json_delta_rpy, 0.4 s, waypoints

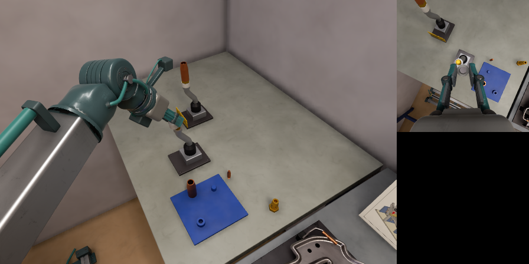R 251 -905 208, -3 -57 -82, -100 4 1, 25. Base. Camera -78 -559 623, 42 -57 -71, -84 -53 -7

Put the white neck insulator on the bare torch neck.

{"arm": {"position": {"x": 13.7, "y": -22.1, "z": -6.7}, "rotation": {"roll": -0.2, "pitch": -0.1, "yaw": 0.0}, "grip": 0.17}}
